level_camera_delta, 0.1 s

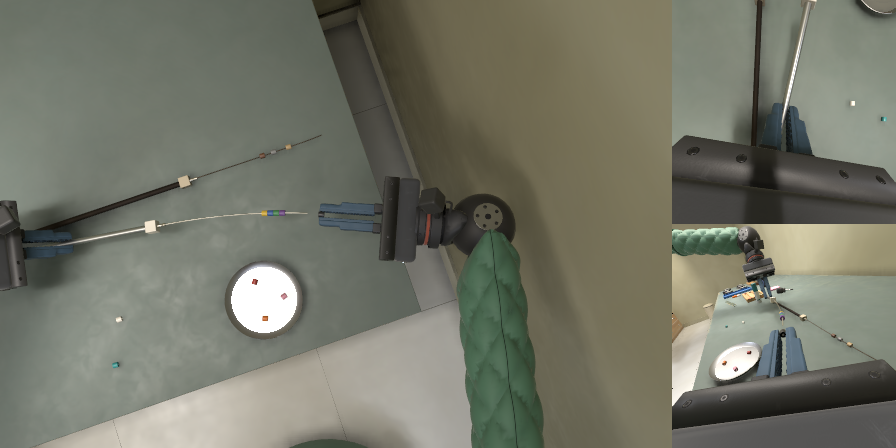R -6 826 78, -100 6 8, 8 1 100, 7. L -382 853 41, 48 87 8, 17 0 -98, 7. Camera 1677, 1 100 8, 100 -1 0

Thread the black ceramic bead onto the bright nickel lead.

R498500500500500500499 L500500500500500500493
